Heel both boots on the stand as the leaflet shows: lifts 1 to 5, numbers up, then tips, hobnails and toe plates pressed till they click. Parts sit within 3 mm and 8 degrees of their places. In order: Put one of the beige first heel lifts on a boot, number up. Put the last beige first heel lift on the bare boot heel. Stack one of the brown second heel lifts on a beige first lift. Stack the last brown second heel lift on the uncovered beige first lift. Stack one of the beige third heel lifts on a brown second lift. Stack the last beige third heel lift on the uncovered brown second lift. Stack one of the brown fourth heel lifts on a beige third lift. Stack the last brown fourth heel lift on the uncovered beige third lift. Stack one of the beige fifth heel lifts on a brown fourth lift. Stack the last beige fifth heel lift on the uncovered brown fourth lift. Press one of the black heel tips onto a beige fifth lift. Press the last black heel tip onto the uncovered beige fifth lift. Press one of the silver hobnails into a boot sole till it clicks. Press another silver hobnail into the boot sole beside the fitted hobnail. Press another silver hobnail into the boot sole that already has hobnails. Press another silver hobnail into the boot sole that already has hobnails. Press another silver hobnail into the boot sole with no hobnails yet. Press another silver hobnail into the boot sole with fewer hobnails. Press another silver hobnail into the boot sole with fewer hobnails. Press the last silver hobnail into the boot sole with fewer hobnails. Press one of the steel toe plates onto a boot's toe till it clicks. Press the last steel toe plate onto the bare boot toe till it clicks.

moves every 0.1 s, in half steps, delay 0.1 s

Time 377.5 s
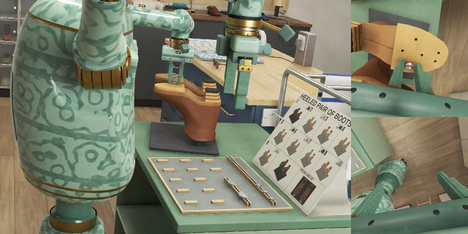C517 R535575527500600500508500400110e473518490 L512623759500600500400500499022e441565746

L500498500
L500488500
L500478497
L500482497
hold
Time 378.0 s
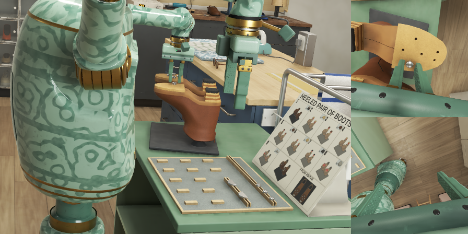C517 R535575527500600500508500400110e473518490 L512620758500600500400500499022e441564746

hold
L498500501500500500479
hold
hold
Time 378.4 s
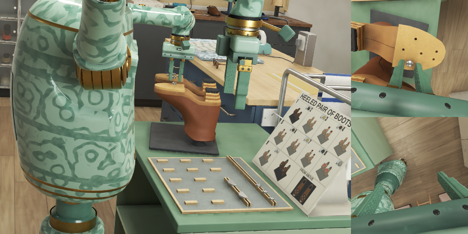C517 R535575527500600500508500400110e473518490 L512620758500600500400500499000e441564746

hold
L500500500
L500508500
L500516500
L500520500
